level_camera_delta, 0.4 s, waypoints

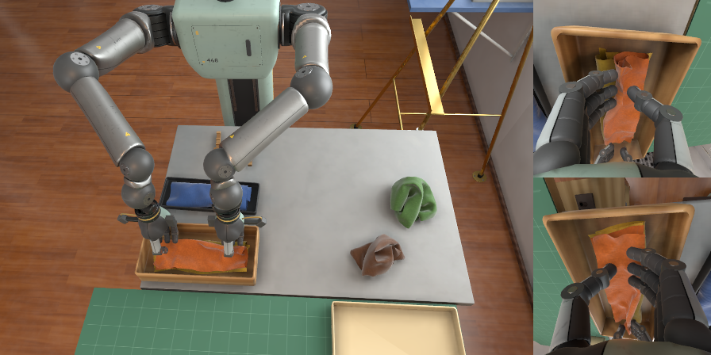R -322 1023 443, 4 99 -13, 6 13 99, 14, tips 0 -17 145, 23 15 146, 0 15 146, -23 15 146. L -135 1024 434, -5 99 -15, -6 -15 -99, 13, tips 0 16 145, 23 -14 146, 0 -14 147, -23 -14 146. Base. Camera 1870, -3 84 54, 100 4 0

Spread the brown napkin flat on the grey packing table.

R500490506496500500511t500494500i500506500m500507500r500507500 L500489506497500500511t500506500i500494500m500493500r500493500 B500500500
